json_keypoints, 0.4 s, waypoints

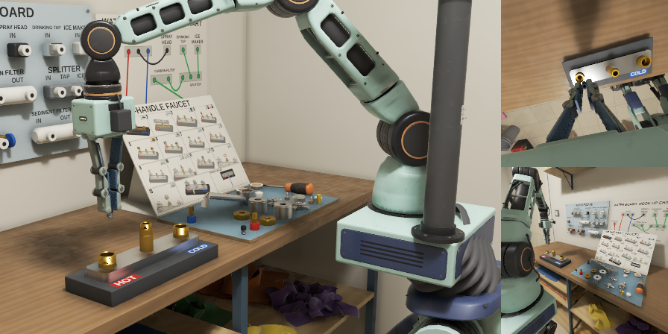R 422 422 166, -1 -1 -100, 1 -100 1, 11. Base. Camera -403 1182 467, 55 -81 -21, -82 -57 1
{"arm": {"points": [423.3, 423.0, 285.6, 421.9, 437.3, 165.5, 422.2, 406.2, 165.8]}, "base": [0.0, 0.0, 0.000]}

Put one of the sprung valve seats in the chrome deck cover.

{"arm": {"points": [420.9, 439.3, 234.0, 420.0, 449.1, 114.0, 420.2, 429.1, 114.0]}, "base": [-0.1, -0.2, 0.000]}
